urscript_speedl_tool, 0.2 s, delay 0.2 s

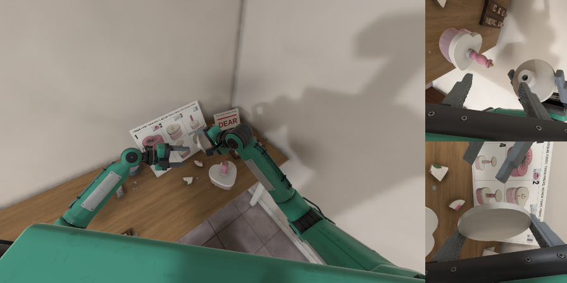R -34 495 444, -59 65 48, -55 -76 36, 98. L -124 541 398, 88 38 29, 28 -90 32, 75. Base. Camera 781, 0 74 67, 100 0 0

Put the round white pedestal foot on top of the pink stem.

speedl(in_tool([-0.021, -0.062, -0.017, 0.28, -0.19, -0.61]), a=5) # right
rq_move(51) # right
speedl(in_tool([0.000, 0.000, 0.000, 0.00, 0.00, 0.00]), a=5) # left
rq_move(81) # left
set_base([0.000, 0.000, 0.00])
